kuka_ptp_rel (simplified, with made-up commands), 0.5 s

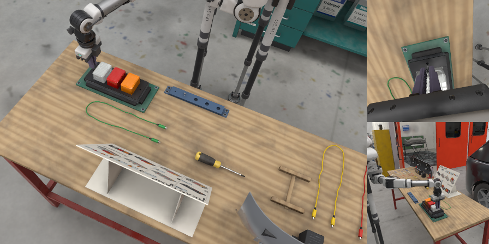R joints 93 98 -99 62 -79 86 69, 543 -577 95, 0 0 -100, -98 19 0, 8. Torso joints 671. Base. Camera 1334 -111 1106, -52 -4 -86, -20 98 8

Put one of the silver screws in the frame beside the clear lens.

PTP_REL {A1 -0.24, A2 -0.88, A3 -0.52, A4 -0.48, A5 -0.48, A6 -0.80, A7 0.22}
GRIP(5.8)
